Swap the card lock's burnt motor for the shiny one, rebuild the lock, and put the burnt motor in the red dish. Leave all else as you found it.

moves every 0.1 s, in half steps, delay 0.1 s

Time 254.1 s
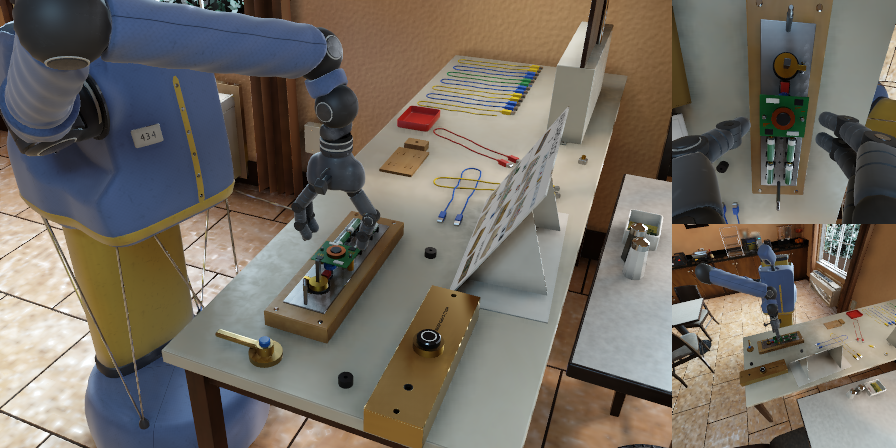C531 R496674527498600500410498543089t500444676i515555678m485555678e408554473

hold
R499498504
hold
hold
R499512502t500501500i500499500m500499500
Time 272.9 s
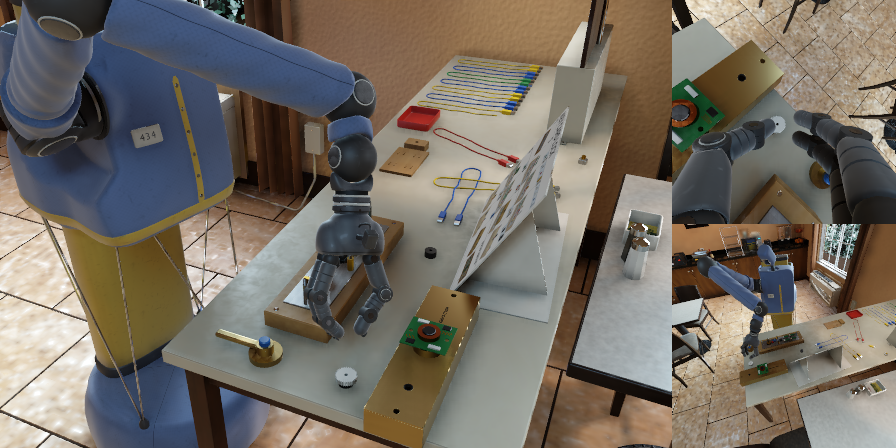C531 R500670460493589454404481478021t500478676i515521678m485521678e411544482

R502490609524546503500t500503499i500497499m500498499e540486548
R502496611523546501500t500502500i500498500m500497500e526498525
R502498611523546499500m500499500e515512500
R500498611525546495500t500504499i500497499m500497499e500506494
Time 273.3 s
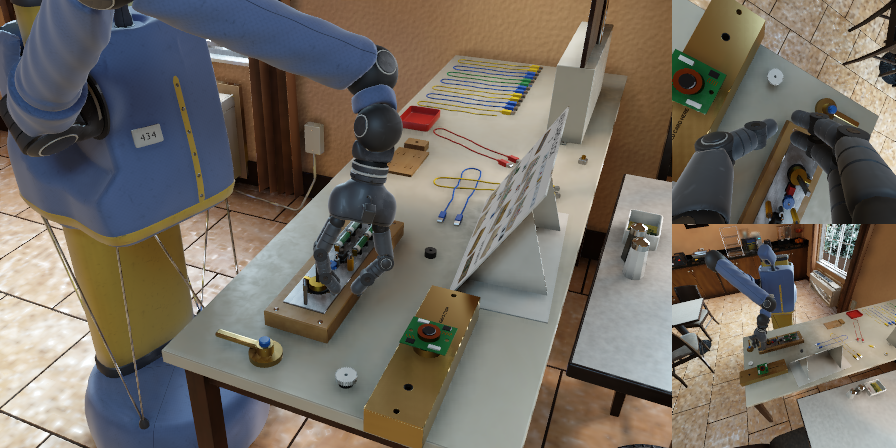C531 R501666483480595475402481508016t500480676i515518678m485519677e418540493

R500498611525544495500t500500501i500499500m500499500e489512480
R499496613523544492500t500502499i500498499m500498499e482530455
R499500613522544490500t500499501i500501501m500501501e472546433
R497500612522544488500m500500501e466554425
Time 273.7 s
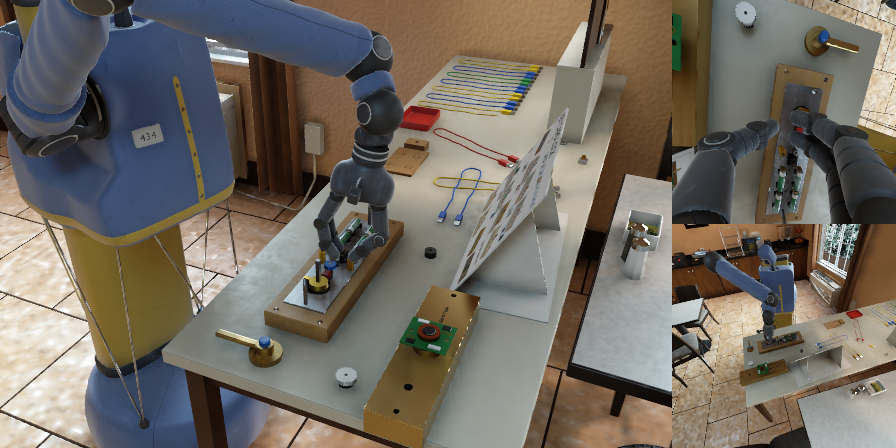C531 R501666507480598497409482537012t500482676i515517677m485517677e416542489

R497500614523546486500e465560422
R498516597521546486500t500499500
R497546564517544484500
R498562533515534486500e472596420
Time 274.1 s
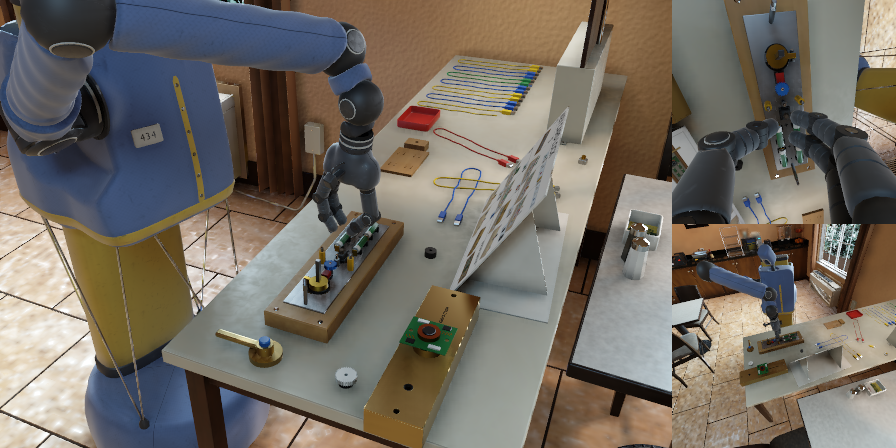C531 R501667528490598514421483559013t500482677i515518678m485518678e409553474

R498556514511518491500e485582441
R498536506e495554467
R501514504
R499502504
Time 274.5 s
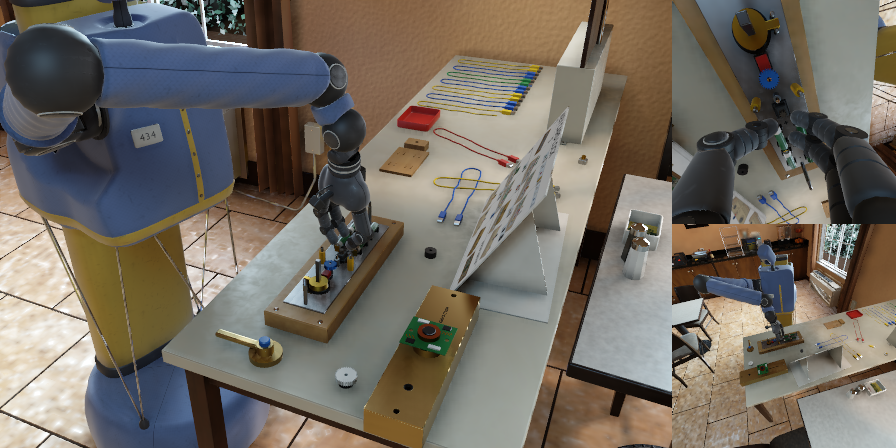C531 R501679534501597523433483572014t500481676i515518678m485517678e406568463

hold
hold
hold
hold
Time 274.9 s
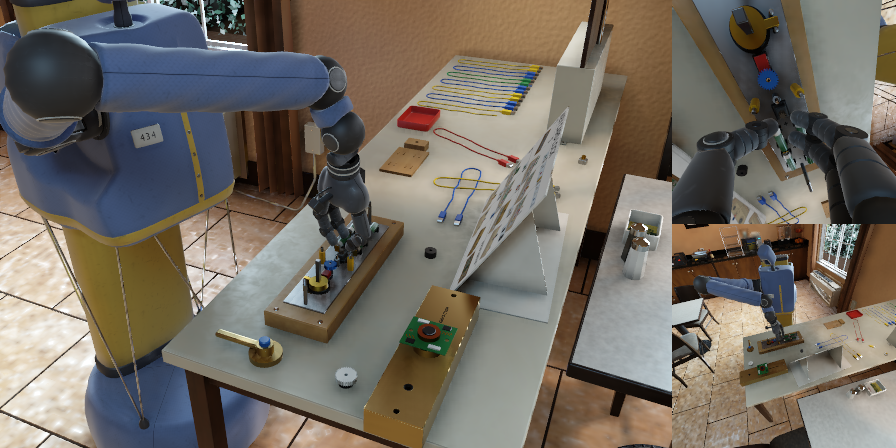C531 R501679534501597523433483572014t500481676i515518678m485517678e406568462

R501500502
hold
hold
hold
R499508502t500501500i500499500m500499500
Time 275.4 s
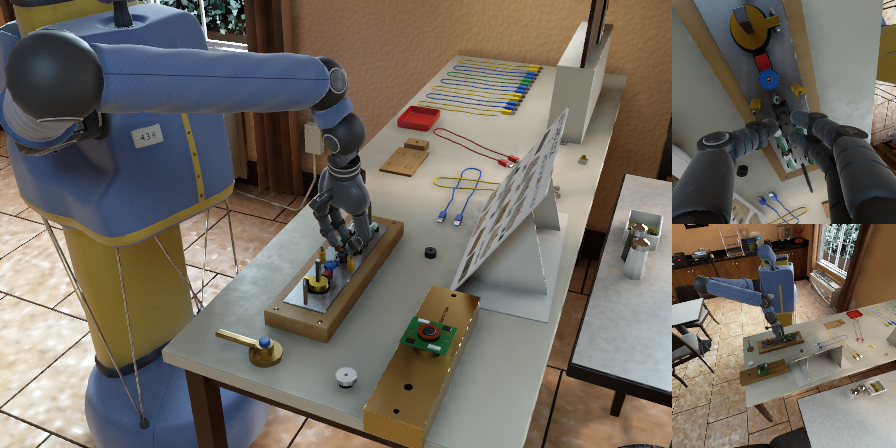C531 R501680534501597523433483572014t500481676i515518678m485517678e406569462

R498518501500502500500t500503499i500497499m500497499
R499518502t500501500i500499500m500499500
R499510502t500503499i500497499m500497499
Rt500501500i500498500m500499500
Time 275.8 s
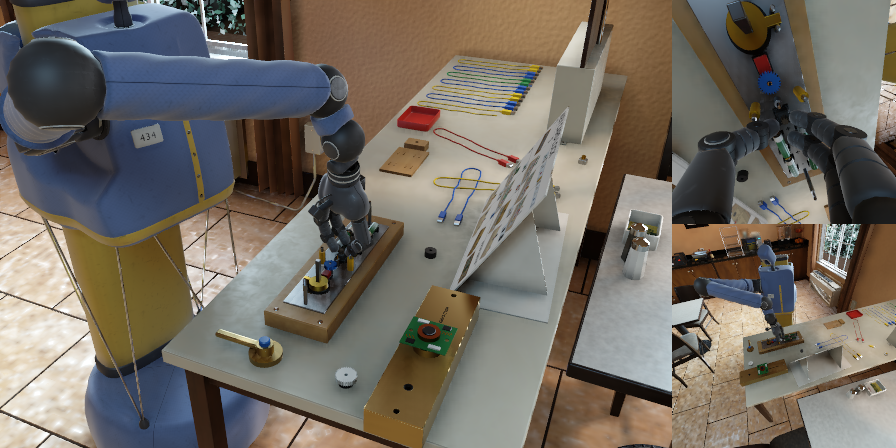C531 R501683533501597524434483573011t500483676i515516678m485516678e407571461

hold
Rt500501501i500498501m500498501
Rt500503501i500496501m500496501
Rt500504500i500495500m500495500
Rt500505500i500500499m500494499
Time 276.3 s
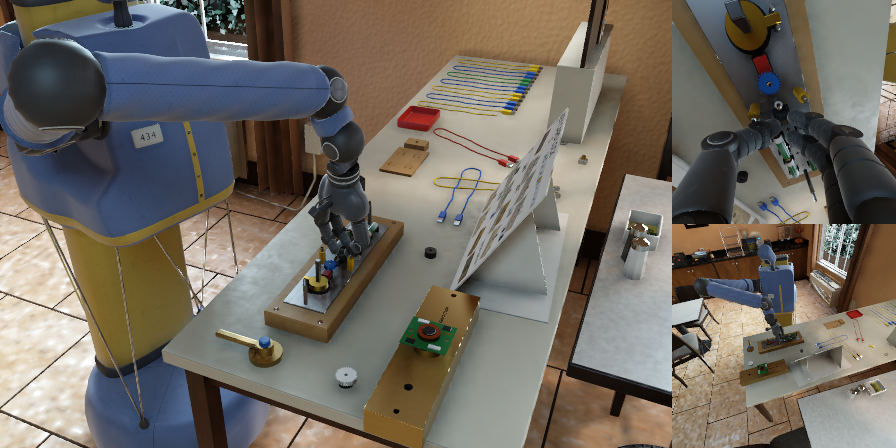C531 R501683533501597523434483573006t500484677i515514679m485513679e407571461

Rt500502499i500497498m500498499
Rt500502499i500496499m500499499
Ri500496499
Rt500502499i500496499m500499500
